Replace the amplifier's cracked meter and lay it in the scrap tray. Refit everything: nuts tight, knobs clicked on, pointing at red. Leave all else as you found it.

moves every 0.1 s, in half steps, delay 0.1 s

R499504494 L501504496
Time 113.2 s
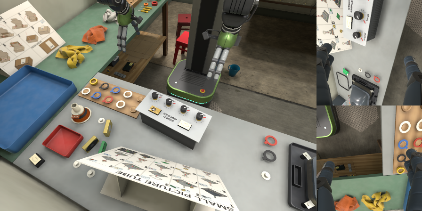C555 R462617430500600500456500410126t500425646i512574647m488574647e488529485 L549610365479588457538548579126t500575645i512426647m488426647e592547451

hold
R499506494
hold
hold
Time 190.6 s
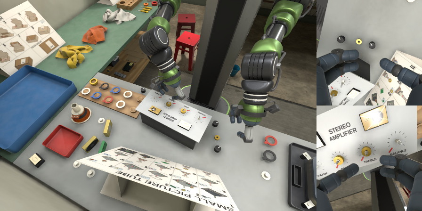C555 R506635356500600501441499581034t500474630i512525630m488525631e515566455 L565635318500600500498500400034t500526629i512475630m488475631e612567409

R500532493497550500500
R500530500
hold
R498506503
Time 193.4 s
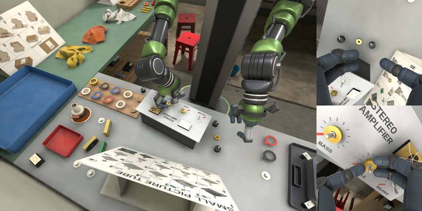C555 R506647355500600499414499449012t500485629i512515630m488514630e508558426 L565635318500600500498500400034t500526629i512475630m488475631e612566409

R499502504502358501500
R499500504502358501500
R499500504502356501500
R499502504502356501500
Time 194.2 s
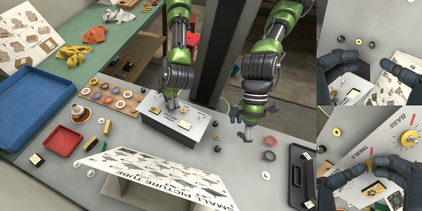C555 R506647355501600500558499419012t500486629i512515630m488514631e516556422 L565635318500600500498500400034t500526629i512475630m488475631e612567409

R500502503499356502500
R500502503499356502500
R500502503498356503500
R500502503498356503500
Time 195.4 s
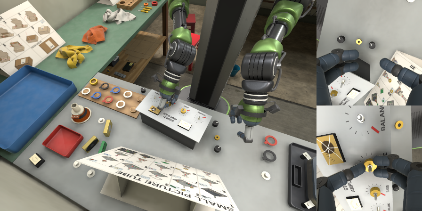C555 R506647354500600501559500581012t500485629i512514631m488514631e517566453 L565635318500600500498500400034t500526629i512475630m488475631e612567409

Rt500504498i500495498m500496498
R499502504498510499500t500501499i500498499m500498499
R499504504498548499500t500499500i500501500m500501500
R499504504498590499500t500498500i500503500m500502500
R499502504497622500500t500497500i500504500m500504500
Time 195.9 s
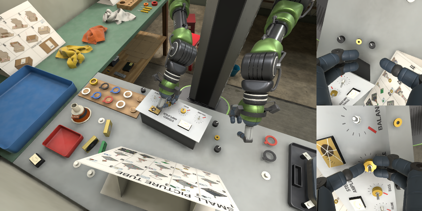C555 R506647355501600501575499566015t500483629i512515630m488515631e517565450 L565635318500600500498500400034t500526629i512475630m488475631e612567409

R499502504499634502500t500496500i500505500m500505500
R498500503499638502500t500495500i500505500m500505500
R499500502502638501500i500503500
R499500502502638501500t500496500
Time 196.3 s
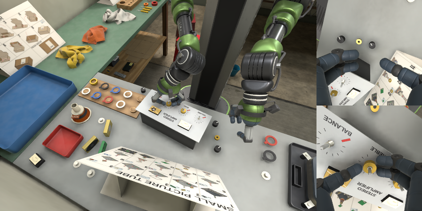C555 R506647355500600499600500493025t500478629i512520631m488520631e518562437 L565635318500600500498500400034t500526629i512475630m488475631e612567409

R500500503502638501500m500501500
R499500504500638500500t500498501
R499498504501636498500
R498498506501636498500
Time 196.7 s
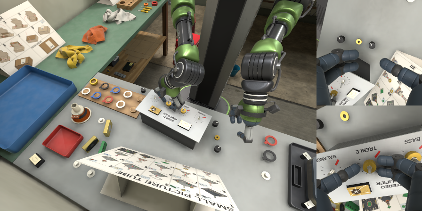C555 R506647355500600499564499423027t500476629i512521631m488521631e517557423 L565635318500600500498500400034t500526629i512475630m488475631e612567409

R501498506501636498500t500500501
R501500506501638498500
R499500504501638498500t500501501
R499500504501638498500
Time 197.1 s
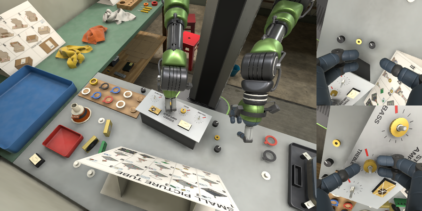C555 R506647355499600500489500401027t500477630i512521631m488521631e512553417 L565635318500600500498500400034t500526629i512475630m488475631e612567409

R499500504498636499500
R501500506498636499500
R500502503498636499500
R500502503498638499500t500501500
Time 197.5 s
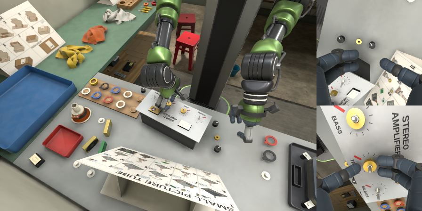C555 R506647355499600500421499439026t500477630i512521631m488521631e508556424 L565635318500600500498500400034t500526629i512475630m488475631e612567409

R500502503498638499500
R500502503498638499500
R500502503498638499500
R499502502497638500500t500499500
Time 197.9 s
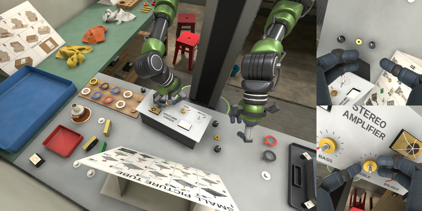C555 R506647355500600501401499515025t500479630i512521631m488521631e510562437 L565635318500600500498500400034t500526629i512475630m488475631e612567409

R499502502497638500500
R498500503497638500500
R499500502496630502500t500499500
R499500502494592501500
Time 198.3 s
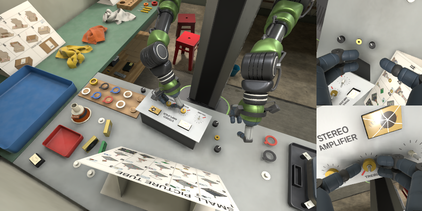C555 R506647355500600502442499581026t500478630i512521631m488521631e514565451 L565635318500600500498500400034t500526629i512475630m488475631e612567409

R500500500
hold
R499502502499502502500
hold
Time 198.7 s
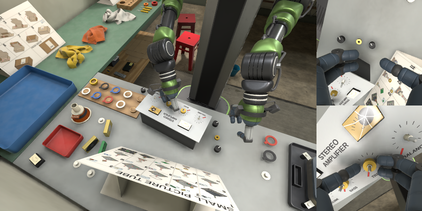C555 R506647354500600500460501592026t500477630i512521631m488521631e515566454 L565635318500600500498500400034t500526629i512475630m488475631e612567409

hold
hold
Rt500505500i500495500m500495500
R498500503500496500500
Rt500505500i500495500m500495500
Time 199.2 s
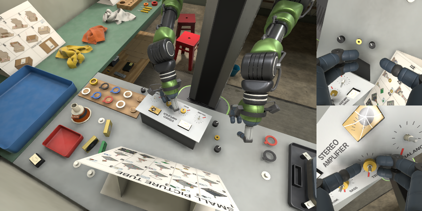C555 R506647354500600500460500592020t500481630i512517631m488518631e515566454 L565635318500600500498500400034t500526629i512475630m488475631e612567409

R498502503500494500500t500505500i500495500m500495500
R500502503500494500500t500501500i500495500m500495500
R500502503500490500500t500499500i500495500m500495500
R500502503500472500500t500503498i500499499m500499499
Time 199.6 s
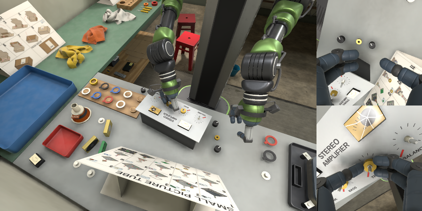C555 R506647354500600500456500590015t500482630i512514631m488514631e515566453 L565635318500600500498500400034t500526629i512475630m488475631e612566409

R500502503500448500500t500507497i500497498m500497498
R500502503500414500500t500509495i500496497m500496497
R500502503500386500500i500495497
R499502504500366500500i500493497
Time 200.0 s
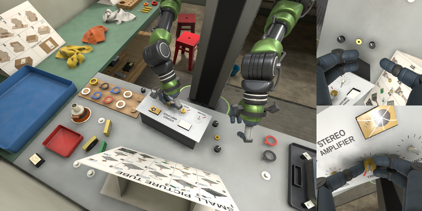C555 R506647355499600500423499564012t500484629i512515631m488513630e513565448 L565635318500600500498500400034t500526629i512475630m488475631e612567409

R499500504501360498500t500506497
R498500503501358498500t500506498
R499500504501358498500
R500500503501358498500
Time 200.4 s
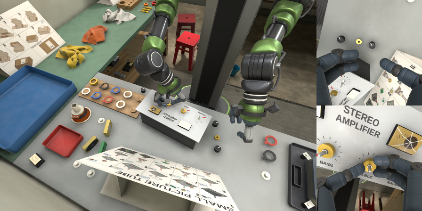C555 R506647355499600499401499488012t500485629i512515631m488513630e509561433 L565635318500600500498500400034t500526629i512475630m488475631e612567409

R500500503503358500500
R499500504503356500500
R499500504502356501500
R499500504502356501500
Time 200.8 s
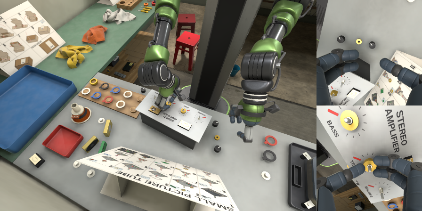C555 R506647355500600499442499418012t500485629i512515631m488513630e509555420 L564635318500600500498500400034t500526629i512475630m488475631e612567409

R499500504502358501500
R499500504502358501500
R499500504500358503500
R499502504500356503500
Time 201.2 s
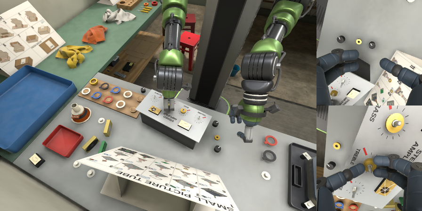C555 R505647355501600499521499402012t500485629i512515631m488513630e514554418 L565635318500600500498500400034t500526629i512475630m488475631e612567409

R499502504499356504500i500492496
R499502504499356504500
R499502504499356504500
R499502504500356503500
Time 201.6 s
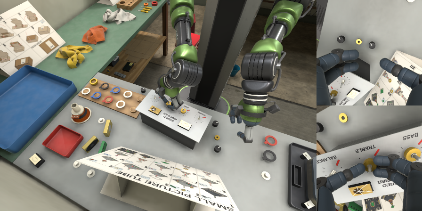C555 R505647354501600500586499450012t500485629i512515631m488513631e518559428 L565635318500600500498500400034t500526629i512475630m488475631e612567409

R499502504499356502500
R499502504499356502500
R499502504496356502500
R499502504496356502500
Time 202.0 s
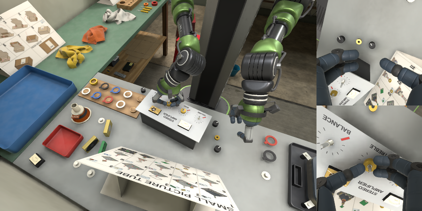C555 R506647354501600501595499530012t500485629i512515631m488513630e518564443 L565635318500600500498500400034t500526629i512475630m488475631e612567409

R499502504496364502500
R498500503496404502500t500505498i500492495
hold
hold
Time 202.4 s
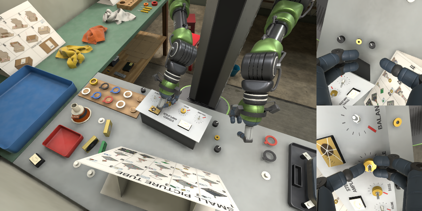C555 R506646354500600501560499580012t500485629i512515631m488513631e517566453 L565635318500600500498500400034t500526629i512475630m488475631e612567409

R498502503497496500500
hold
hold
Rt500502500i500496498m500498499
R496502505500510500500t500501500i500499500m500499500
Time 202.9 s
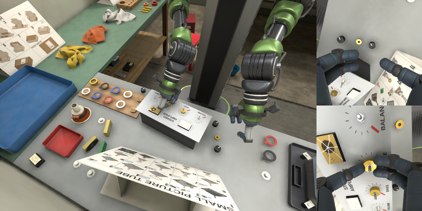C555 R506647354500600500559500581012t500485629i512515631m488513631e517566453 L565635318500600500498500400034t500526629i512475630m488475631e612567409

R498502506500548500500t500499500i500501500m500502500
R498502506498590499500t500497500i500503500m500503500
R498502506498622499500t500496500i500505500m500504500
R498502503499634502500t500495500i500505500m500506500
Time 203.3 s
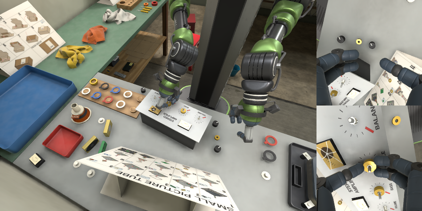C555 R506647355500600500581499559018t500481630i512517631m488516631e518565448 L564635318500600500498500400034t500526629i512475630m488475631e612567409

R499500502499638502500t500496500
R500498500500638503500t500498500
R500498503500638500500
R499498502501638498500
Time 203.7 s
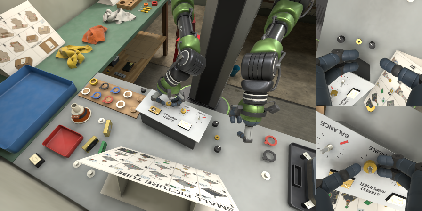C555 R506647355500600499599500483026t500478630i512521631m488521631e519561434 L565635318500600500498500400034t500526629i512475630m488475631e612567409

R499498504501638498500
R500498503501638498500
R499498504503638500500
R500498503501638498500
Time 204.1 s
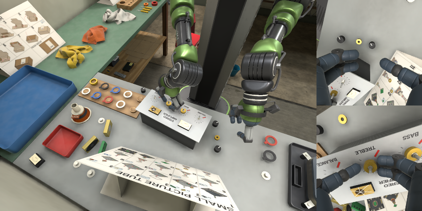C555 R506647355500600499556499417026t500478630i512521631m488521631e516555421 L565635318500600500498500400034t500526629i512475630m488475631e612567409

R499498504501638498500
R501500506500636497500
R499498504500636497500
R500500503500638497500
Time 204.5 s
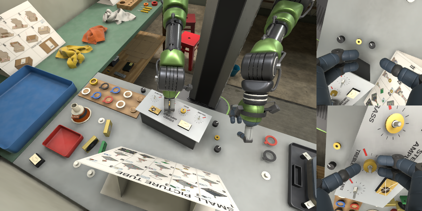C555 R506647355499600500479499402026t500478630i512521631m488521631e511553418 L565635318500600500498500400034t500526629i512475630m488475631e612567409

R500500503500638497500
R500500503498638499500
R500500503498638499500
R500500503498638499500
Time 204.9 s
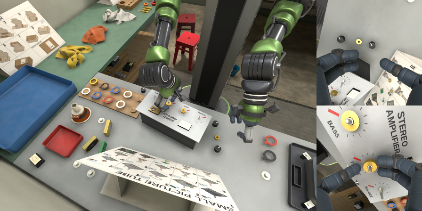C555 R506647355499600500415499447026t500478630i512521631m488521631e508558427 L565635318500600500498500400034t500526629i512475630m488475631e612567409

R500500503498638499500
R500500503498638499500
R499500502497638500500
R499500502497638500500
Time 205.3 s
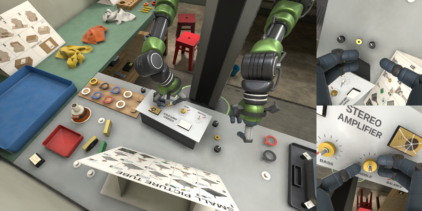C555 R506647355500600502403499525026t500478630i512521631m488521631e511563441 L565635318500600500498500400034t500526629i512475630m488475631e612567409

R499502502496638502500
R497500500494630501500
R498500499494592501500
R498498499494548501500
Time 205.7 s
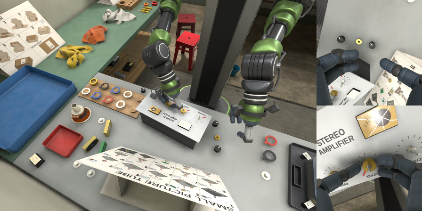C555 R506647355500600502449499586026t500478630i512521631m488521631e514566453 L565635318500600500498500400034t500526629i512475630m488475631e612567409

hold
hold
R498502503
hold
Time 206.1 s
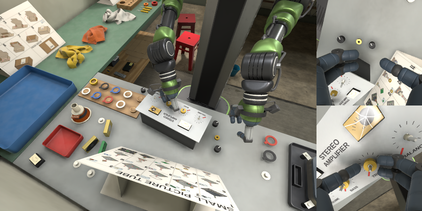C555 R506646354500600500460500592026t500478630i512521631m488521631e515566454 L564635318500600500498500400034t500526629i512475630m488475631e612567409

hold
R499502504500498500500t500504500i500495500m500496500
R499502504500496500500t500505500m500495500
R498502503500496500500t500505500i500494500m500495500
R499500502500494500500t500505500i500494500m500495500
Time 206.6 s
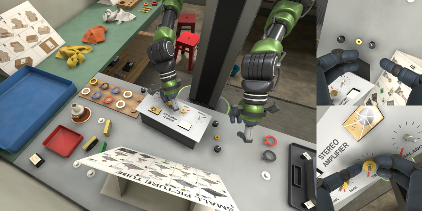C555 R506647354500600500459500591019t500481630i512517631m488517631e515566454 L565635318500600500498500400034t500526629i512475630m488475631e612567409

R499500502500494500500t500500499i500494500m500495500
R499500504500490500500t500499500i500497500m500495500
R499502504500474500500t500503499i500498498m500499499
R500502503500448500500t500507497i500497497m500498498
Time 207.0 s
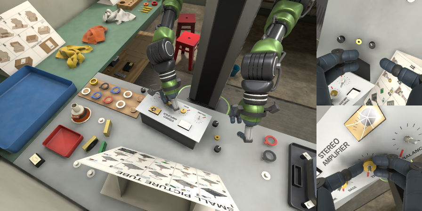C555 R506647355500600500455500589015t500481630i512513632m488513631e515566453 L565635318500600500498500400034t500526629i512475630m488475631e612567409

R500502503500414500500
R500502503500384500500i500496498
R499500504500366500500
R499500504501360498500t500506497i500495498m500497498
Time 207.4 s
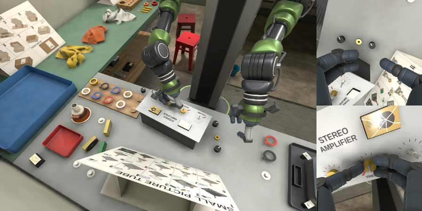C555 R506647354499600500417499556014t500483629i512514631m488514631e512564444 L565635318500600500498500400034t500526629i512475630m488475631e612566409

R499500504501358498500i500494497m500496498
R499500504501358498500t500507497
R499500504501358498500
R499500504503358500500
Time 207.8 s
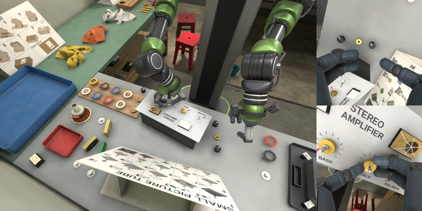C555 R506647355499600499403499477013t500484629i512514631m488514630e508559430 L565635318500600500498500400034t500526629i512475630m488475631e612567409

R499500504503358500500
R498500506502358501500
R498500506502358501500
R498500506502358501500
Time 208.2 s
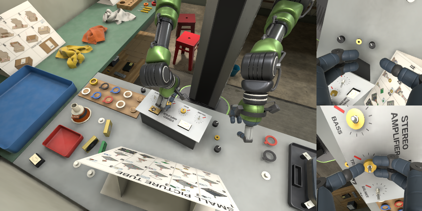C555 R506647355500600499451499413013t500484629i512514631m488514630e510554419 L565635318500600500498500400034t500526629i512475630m488475631e612567409

R499500504502358501500
R499500504500358503500
R499500504500358503500
R499500504500356503500
